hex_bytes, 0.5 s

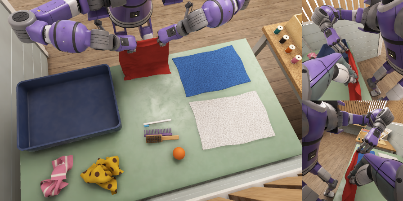R -108 796 595, -9 93 36, 98 2 21, 0, tips 13 45 124, 23 51 126, 4 45 124, -13 47 122. L 64 796 640, -9 93 36, 96 -2 29, 0, tips 13 -44 125, 22 -51 126, 5 -50 127, -13 -47 122. Base. Camera 1040, 1 93 37, 100 -1 0

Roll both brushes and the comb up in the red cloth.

9527ED5637FB80A85BFFF80080080080080080080080080080080080094C80F56780F8017A8FFF800800800800800800800800800800800800800800800
